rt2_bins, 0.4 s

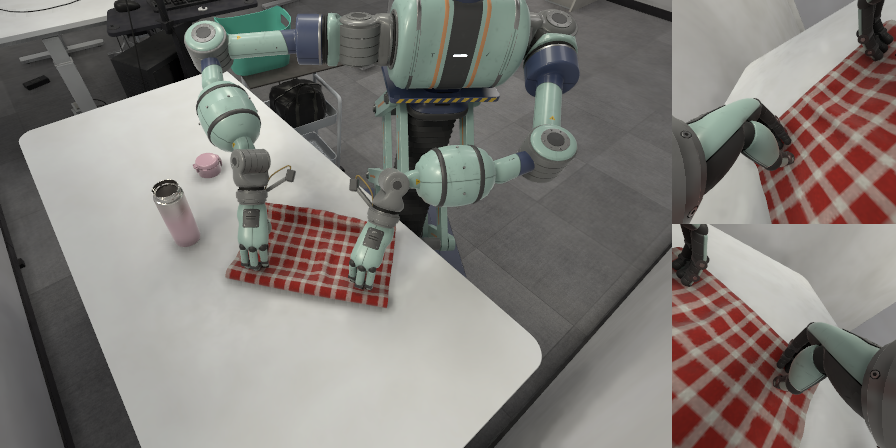R 451 -461 20, 3 0 -100, 100 -5 3, 13, tips 15 32 125, 21 61 126, 4 61 125, -13 61 122. L 505 -245 20, 1 -1 -100, -90 44 -1, 13, tips 15 -32 125, 21 -60 126, 4 -61 125, -13 -61 122. Camera 960 -335 740, -64 5 -77, 5 100 2

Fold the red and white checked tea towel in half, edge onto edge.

0 128 128 127 128 128 128 221 128 128 128 128 128 128 128 128 128 128 128 128 128 128 127 128 128 128 220 128 128 128 128 128 128 128 128 128 128 128 128
